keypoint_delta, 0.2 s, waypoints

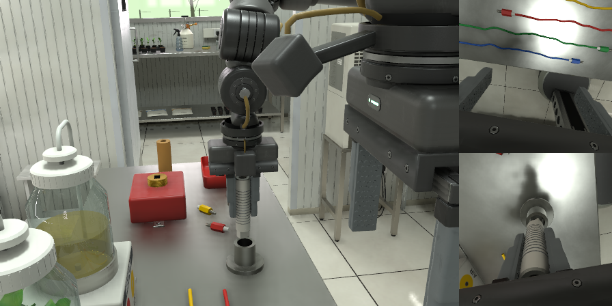R 16 332 667, 0 100 0, 100 0 9, 25. L 108 163 251, 0 100 0, -7 0 100, 110. Base. Camera 1323, -1 33 94, 100 2 0

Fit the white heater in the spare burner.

R476467530506500506496500497 L500499500 B500500500
